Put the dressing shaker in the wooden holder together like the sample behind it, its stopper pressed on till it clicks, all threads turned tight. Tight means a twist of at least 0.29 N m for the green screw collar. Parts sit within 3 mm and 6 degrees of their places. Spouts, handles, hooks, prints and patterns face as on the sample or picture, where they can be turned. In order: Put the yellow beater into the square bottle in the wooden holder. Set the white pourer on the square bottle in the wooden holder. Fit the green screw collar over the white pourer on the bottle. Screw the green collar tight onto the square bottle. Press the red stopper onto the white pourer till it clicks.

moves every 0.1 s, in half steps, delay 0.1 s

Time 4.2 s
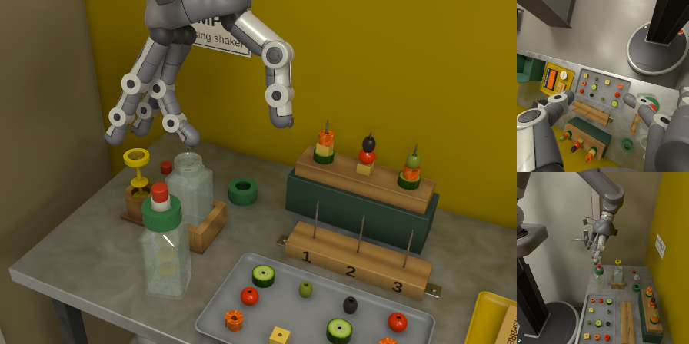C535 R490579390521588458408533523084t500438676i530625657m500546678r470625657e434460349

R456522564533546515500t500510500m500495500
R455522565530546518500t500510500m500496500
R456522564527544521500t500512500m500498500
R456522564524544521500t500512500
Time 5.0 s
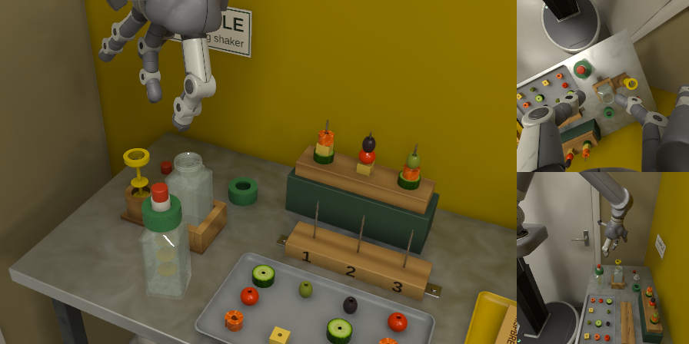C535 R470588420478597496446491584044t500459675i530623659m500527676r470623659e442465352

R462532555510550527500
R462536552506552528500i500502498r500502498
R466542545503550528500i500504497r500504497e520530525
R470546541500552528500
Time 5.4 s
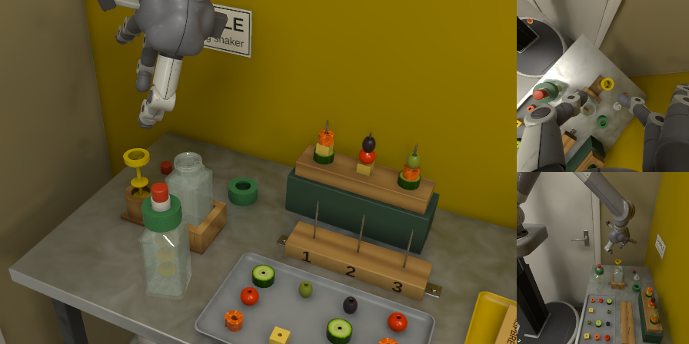C535 R461595432461591513485479597053t500461676i530622659m500537678r470622659e447470356

R473554535496552530500i500502498r500502498
R477560528494552531500
R485564521492552528500
R492564511489548525500
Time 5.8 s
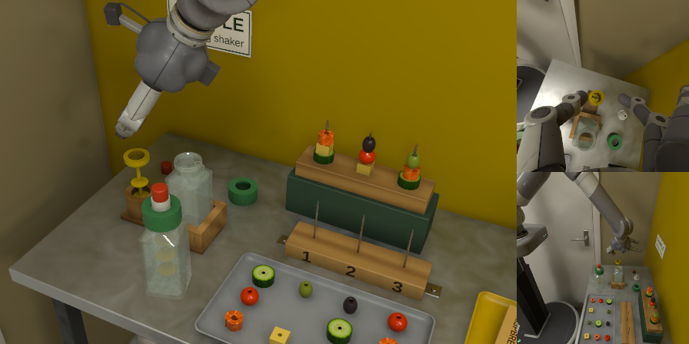C535 R455607441449582528527485595053t500461676i530625656m500537678r470625656e453478363

R494552503490538521500
R497538497494526514500
R499520496497512506500
R499506499
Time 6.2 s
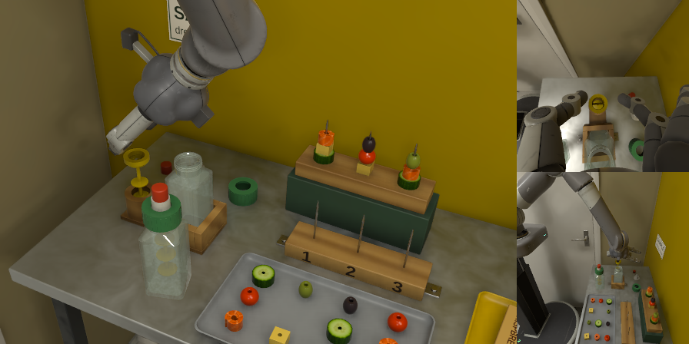C535 R454616442446577536552496586053t500461676i530625657m500537678r470625657e458485366

R499502501500500500500
R500502500
hold
hold
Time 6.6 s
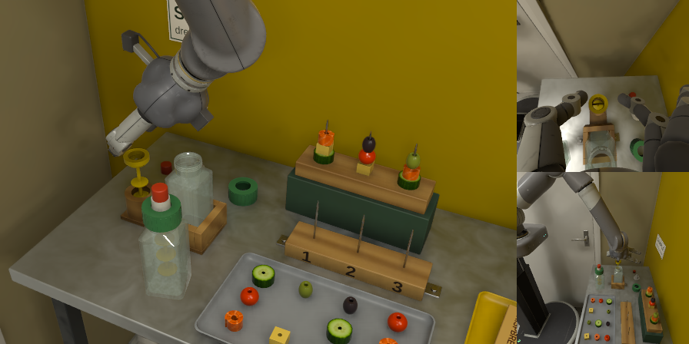C535 R454617442446576536552497585053t500461676i530625657m500537678r470625657e458486366

hold
R501508493
R503516486
R503526489
R500532494t500502500m500498500
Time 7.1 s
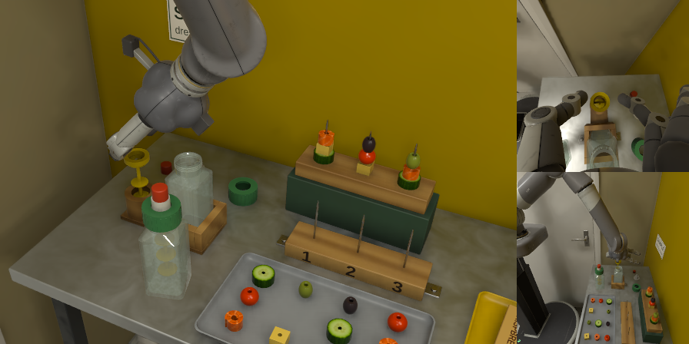C535 R454618440446577536552496585053t500461676i530625657m500537678r470625657e459486366

R501528499t500504499i500498502m500495499r500498502
R501522499t500503500i500499500m500498500r500499500
R500512500t500510501m500491501
R500506500t500511501i500501499m500490501r500501499
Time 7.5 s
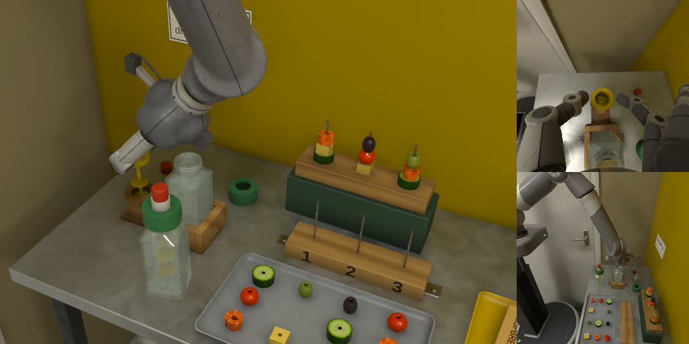C535 R455625440446576536552497585047t500464675i530624658m500534677r470624658e461490368

R500502500t500503500m500498500
Rt500505498i500499502m500492497r500499502
Rt500510496i500493506m500483494r500493506
Rt500515495i500493506m500476492r500493506
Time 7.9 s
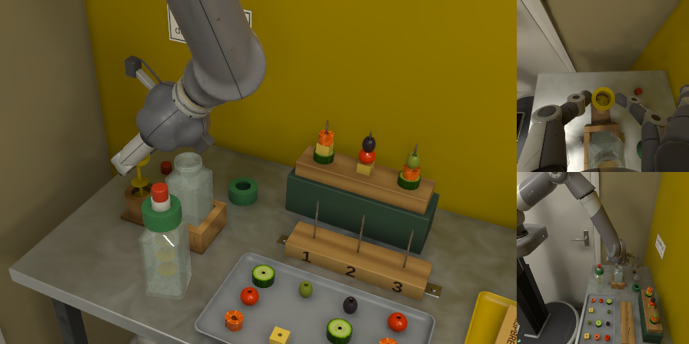C535 R455625440446576536552496585037t500469676i530625657m500530678r470625657e461491368

Ri500492506r500492506
Rt500515496i500492506r500492506
R500496500i500492506r500492506
R500484500500502500500i500492505r500492505
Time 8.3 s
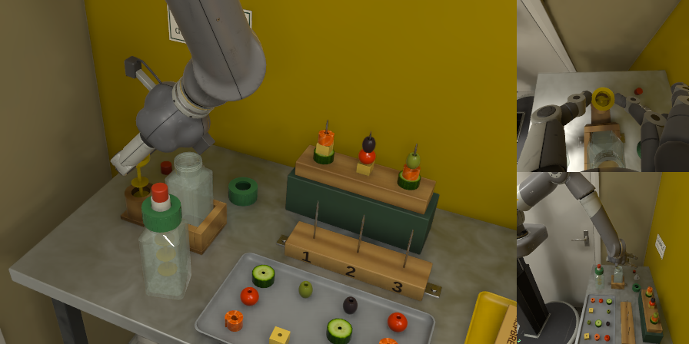C535 R455625440446577536552496585034t500471675i530615664m500528677r470615664e461491368

R499466499500506500500i500492505m500477492r500492505
R499440499500510500500i500492505r500492505
R500420497500512500500i500492505r500492505e465440470
R503410497500514500500i500492504r500492504
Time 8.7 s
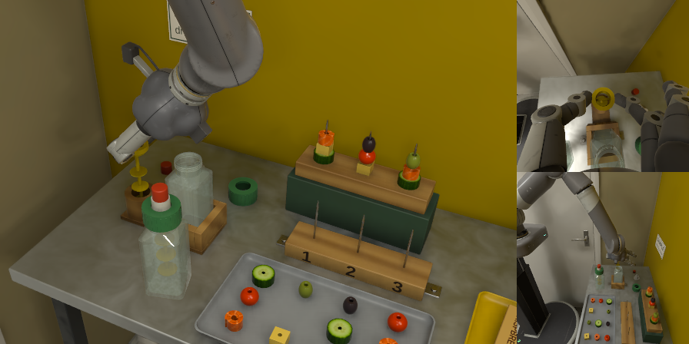C535 R454618440448576538556496583034t500471675i530605671m500528677r470605671e459485365

R503406497500514500500
R511406494500516500500
R523412489499516501500i500496501r500496501
R545434477499514501500
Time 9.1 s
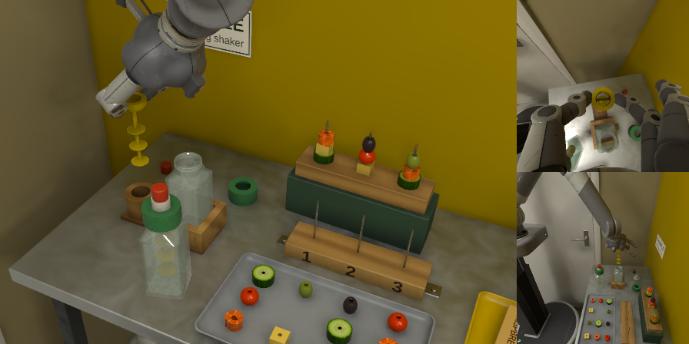C535 R456597439454577544565496576034t500471675i530597675m500528677r470597675e450470355

R568456466500514500500
R576472463501514501500
R572484464500514500500
R548504477500512500500
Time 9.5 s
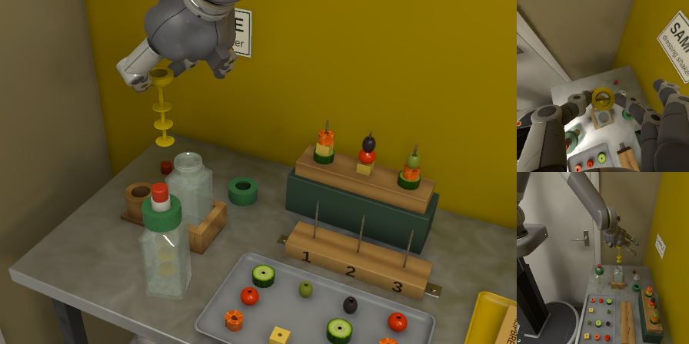C535 R469586432459576550574496567034t500471675i530594676m500528677r470594676e450464346

R524520490500508500500
R508518497
hold
hold
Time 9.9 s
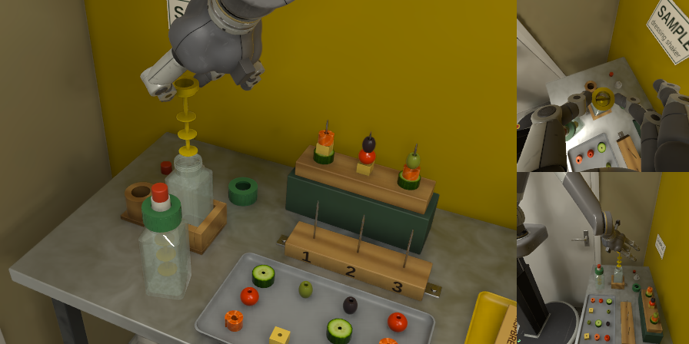C535 R476588429462577552578496563034t500471675i530594676m500528677r470594676e452464345

hold
R499516499
R497536500
R497558500
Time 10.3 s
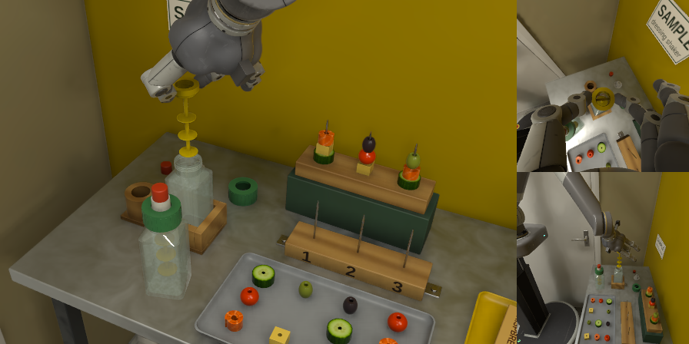C535 R476589429462577552578496563034t500471675i530594676m500528677r470594676e453465346

R499574499
R500582500
R500576500e528544534
R500558500500502500500
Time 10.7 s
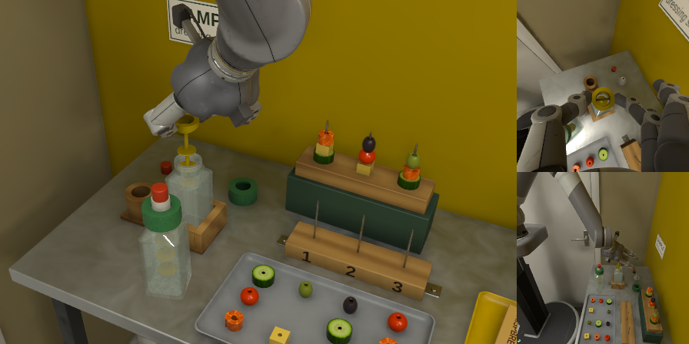C535 R476605429462577552578496563034t500471675i530594676m500528677r470594676e459473352

R500540500
R501526499
R501518499
R499516499
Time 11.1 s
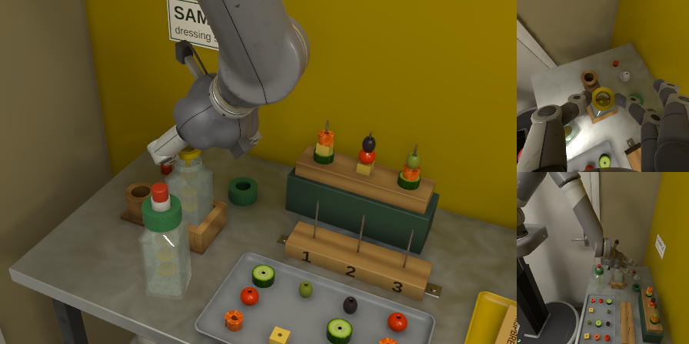C535 R476615429462576552578497562034t500471675i530594676m500528677r470594676e463479356

R497514500
R500508500
hold
hold
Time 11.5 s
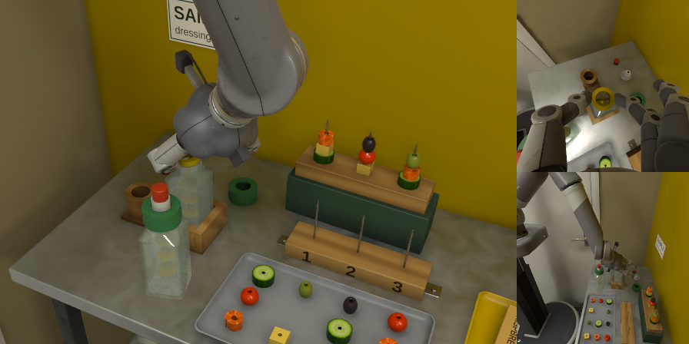C535 R476618429462576552578496562034t500471675i530594676m500528677r470594676e464481357

hold
R500502500t500507498m500488497
R500504500t500499500m500499500
R500502500t500498500m500501500
R500498500500498500500t500498500m500502500
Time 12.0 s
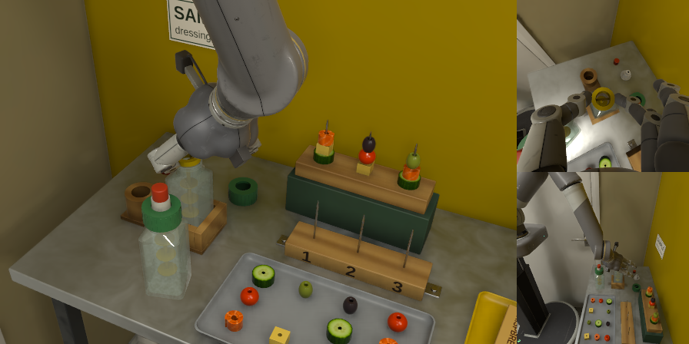C535 R476618429462577552578496562036t500470676i530594676m500529678r470594676e465481357

R500482500497492497500t500497500m500503500
R500464503494484494500t500492500i500509496m500507500r500509496
R486454511493472490500t500493500i500519490m500506500r500519490
R470460524490460484500i500518490m500504500r500518490
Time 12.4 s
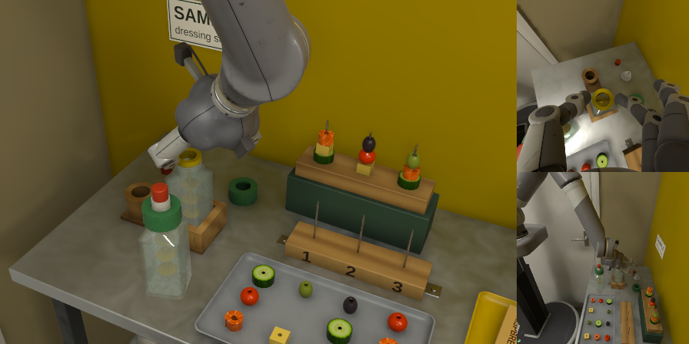C535 R476614429461578548574496567044t500466676i530596675m500533678r470596675e462479357

R444484543489452480500i500516490r500516490
R422510558489446477500t500504500i500515489m500496500r500515489
R420528567490444476500
R435534568493446476500t500505500m500495500
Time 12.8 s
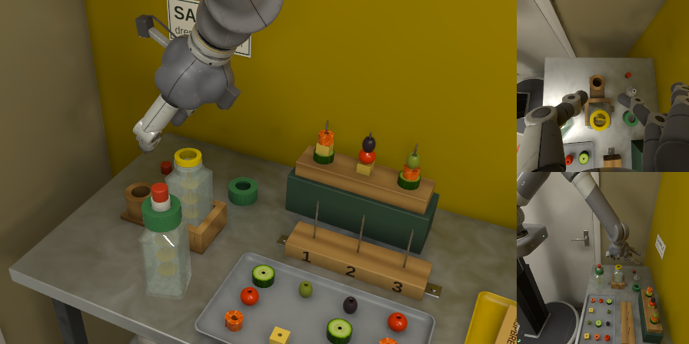C535 R464610437459587527545493589051t500462676i530619662m500536678r470619662e451479364

R466534568497446475500t500505500m500495500e454558564
R500534568500446475500t500502500m500497500e468568558
R536536566501446476500t500507498i500498502m500490497r500498502e489578551
R562540565504446476500t500503499i500500499m500496499r500500499
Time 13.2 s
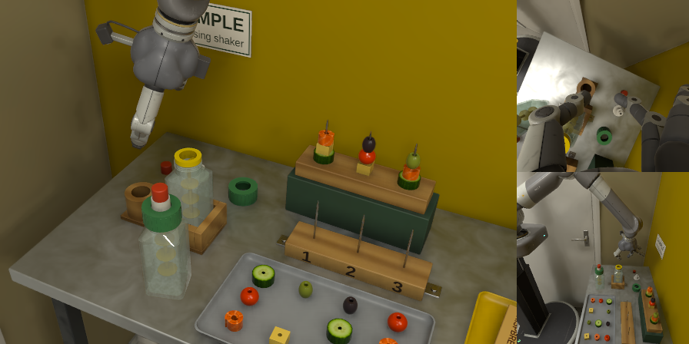C535 R457618452469595508502492600040t500467676i530624657m500530678r470624657e442492378

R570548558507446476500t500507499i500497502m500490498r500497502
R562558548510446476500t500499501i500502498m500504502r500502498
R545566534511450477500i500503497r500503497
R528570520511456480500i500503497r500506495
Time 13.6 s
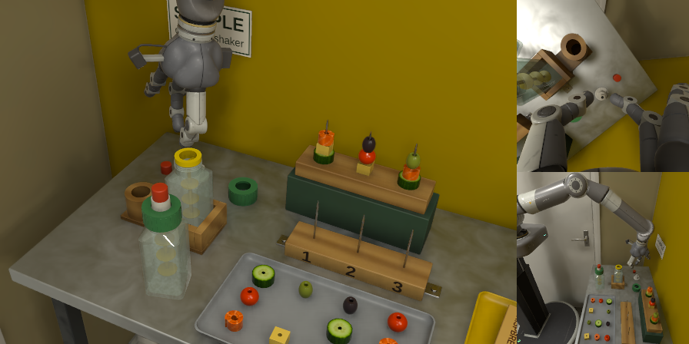C535 R471629464485599501459493591027t500472675i530619662m500523676r470619662e444511386

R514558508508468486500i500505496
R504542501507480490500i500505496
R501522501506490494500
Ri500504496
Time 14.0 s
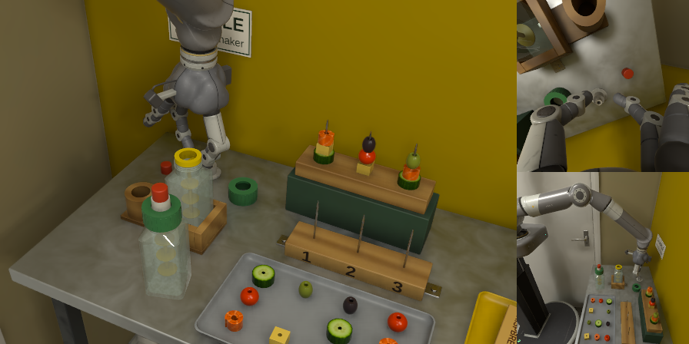C535 R475642467495600504436494577036t500470676i530621660m500529678r470624658e444519389

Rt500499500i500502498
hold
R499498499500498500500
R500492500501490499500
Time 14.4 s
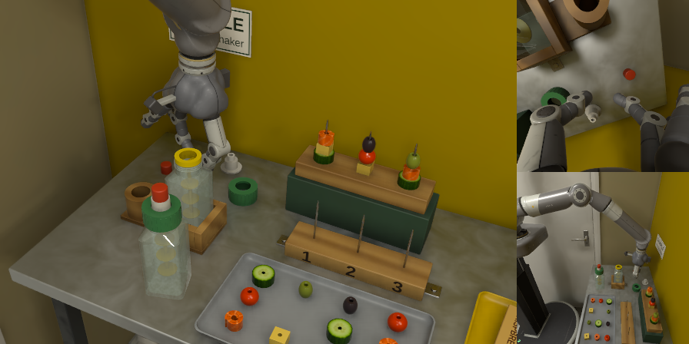C535 R475643467496600505435494576036t500469676i530624657m500529678r470624657e444519389

R503484500506480497500
R510478501510468493500
R518474504513454490500
R530482513516444490500
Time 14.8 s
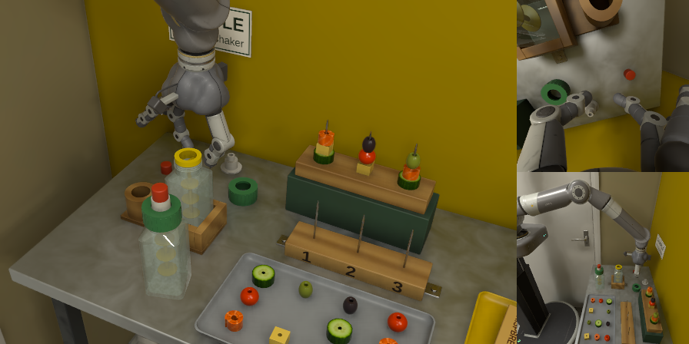C535 R476640468498600509424493565036t500469676i530624657m500529678r470624657e445514387

R544494518518442493500
R551502520520440494500
R550504518520440494500
R537512514520444497500
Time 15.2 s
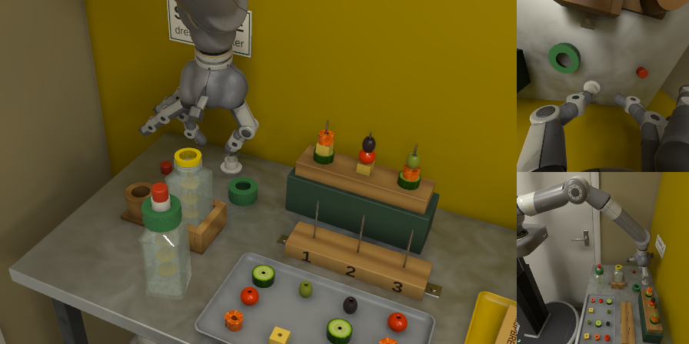C535 R485638471498598521403493524037t500469676i530624657m500529678r470624657e456513382

R524522510518450499500
R514524503514462500500
R506518500510474501500
R500510500
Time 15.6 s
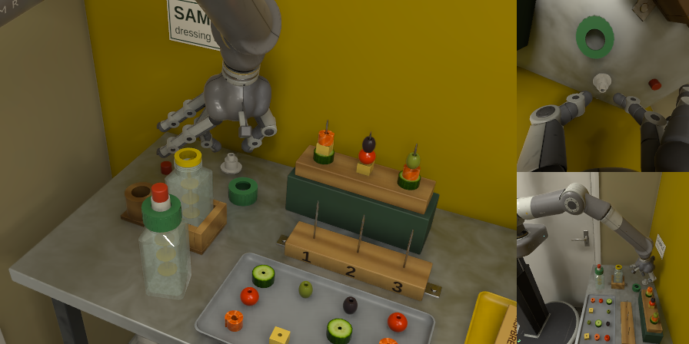C535 R491642474490595531401494486037t500469676i530624657m500529678r470624657e469519377

R499504499501498501500
hold
R500500500500500500500
hold
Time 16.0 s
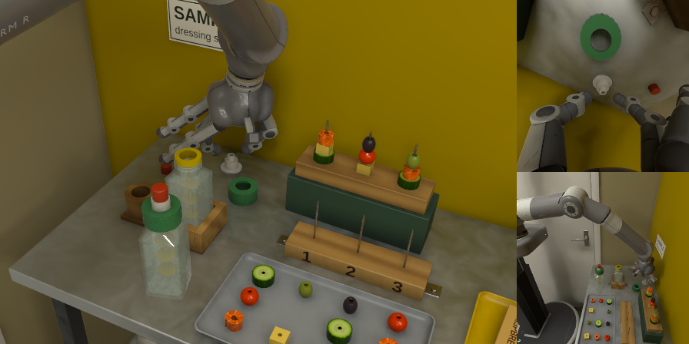C535 R491643474487594532402494480037t500469676i530624657m500529678r470624657e472521375

R499502499
R499512499
R500522500m500499500
R500526500t500504499i500499501m500493498r500499501
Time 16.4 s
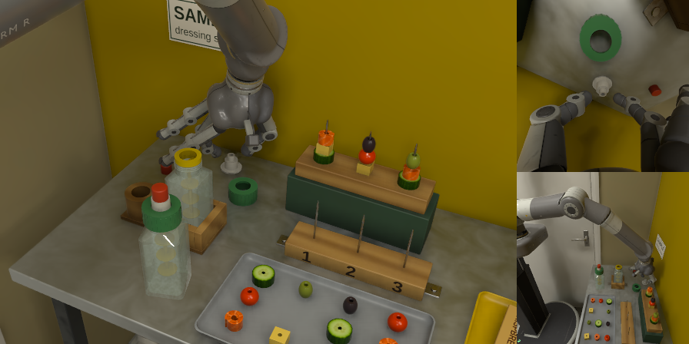C535 R491645474487594532402494480037t500469676i530624657m500529678r470624657e472522376

R500524500t500503500i500500499m500497500r500500499
R500514500t500511500i500500499m500490500
R499506499t500511501i500501499m500490501r500501499
Rt500504500m500498500
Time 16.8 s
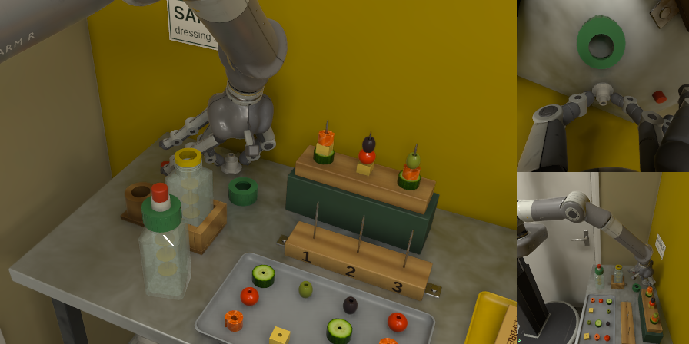C535 R491649474487594532402494480023t500475676i530624657m500522678r470621661e472526376

Rt500504498i500499501m500492496r500503498
R500502500t500510495i500494505m500481491r500498501
Rt500515494i500493506m500475489r500493505
Rt500515494i500492506r500492506
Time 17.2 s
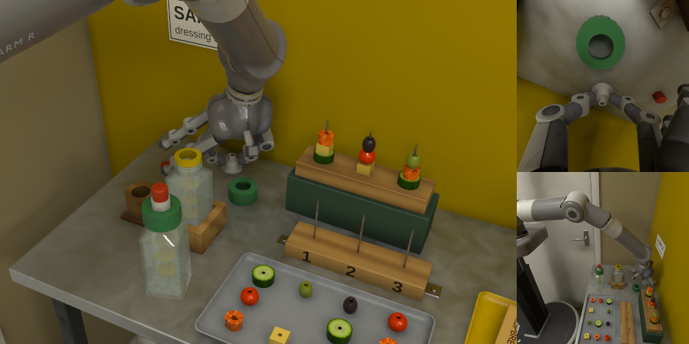C535 R490649474487594532402494480019t500477675i530622659m500519677r470620661e472526376

Rt500516494i500492506m500476490r500492506
R500496500i500492506r500492505
R500480500i500492505r500492505e492480500
R499460499500504500500i500492505r500492505
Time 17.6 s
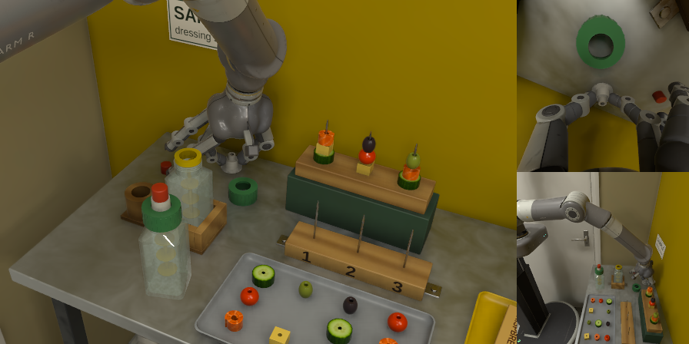C535 R490648474487594532402494480018t500477675i530612667m500519677r470610668e472525376

R497434494500506500500i500492505r500492505
R499414487500508500500i500492504r500492505
R494406475500510500500i500492504r500492504
R486408460499508501500i500493504
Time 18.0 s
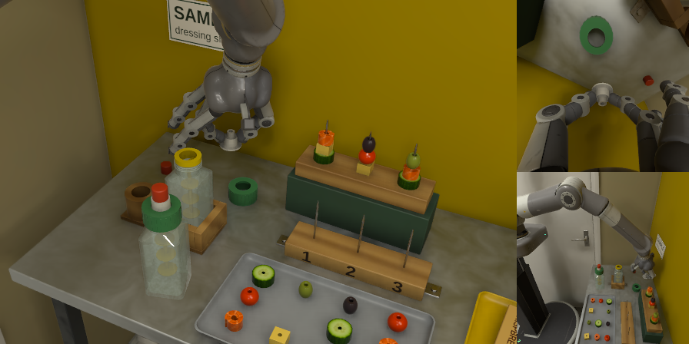C535 R490633472490594534401494485018t500477675i530602672m500519677r470600674e470513374

R479418445499508501500
R477430429499508501500i500496502r500497501
R474438421500508500500
R473440419500508500500
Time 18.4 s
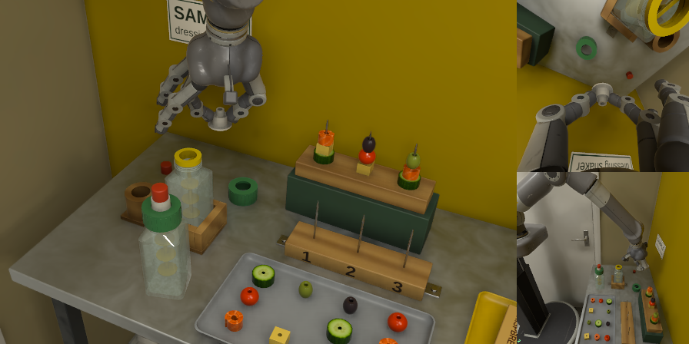C535 R485615458492594534401494492018t500477675i530596676m500519677r470595676e467491364

R473444422497508500500
R474452429496508501500
R481476448499508501500
R490502468499506501500
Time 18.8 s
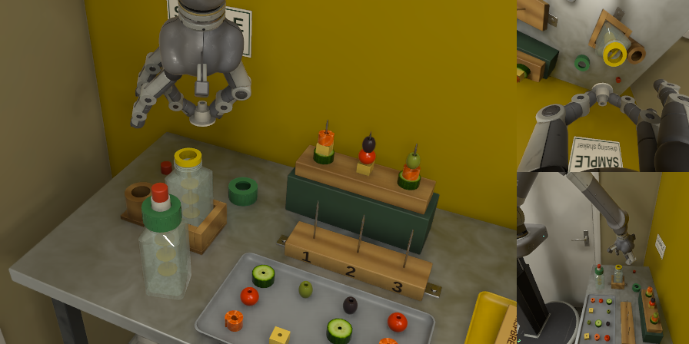C535 R480604442495594535400495499018t500477675i530595676m500519677r470594676e461473351

R497510486
hold
R500500500
hold
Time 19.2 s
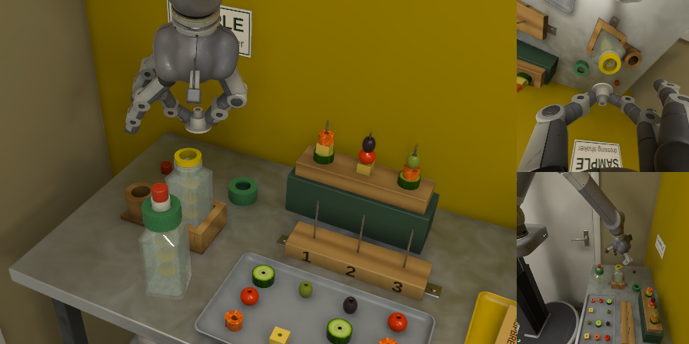C535 R479605439495594534400494501018t500477675i530595676m500519677r470594676e460471349

hold
hold
R494502483e493492496
R489504466
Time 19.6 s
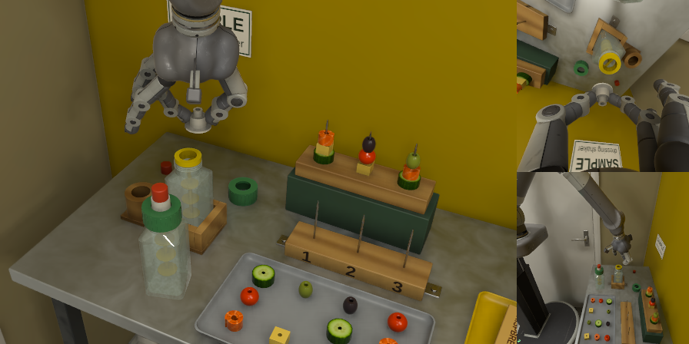C535 R479605439495594534400494500018t500477675i530595676m500519677r470594676e460471349

R484506456
R486510455
R491516472
R497524489
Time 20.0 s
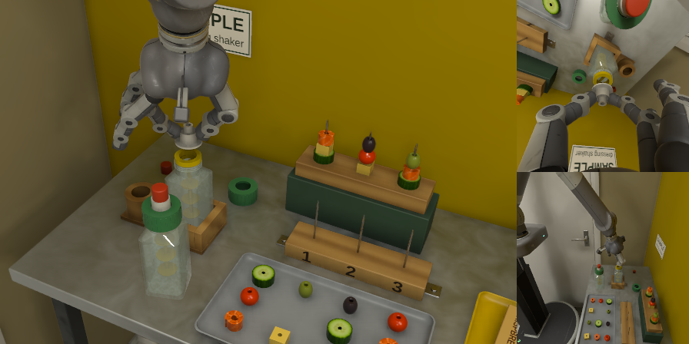C535 R476607430495594534400494501018t500477675i530595676m500519677r470594676e459468345

R499524499
R499518501
R500508500
hold
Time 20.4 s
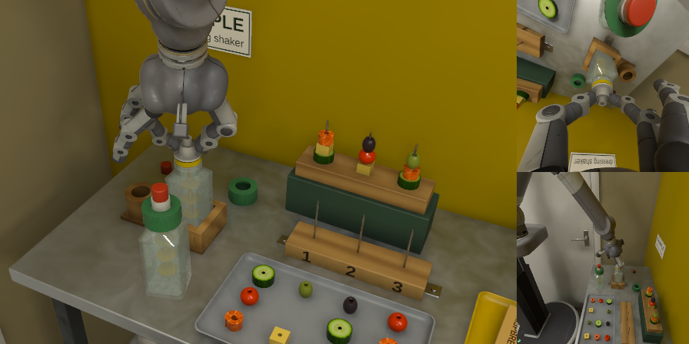C535 R475612429494594534400494500018t500477675i530595676m500519677r470594676e461469346

hold
Rm500477491
Rt500512496m500483494
R500502500t500504499m500494498
Rt500499500m500500499
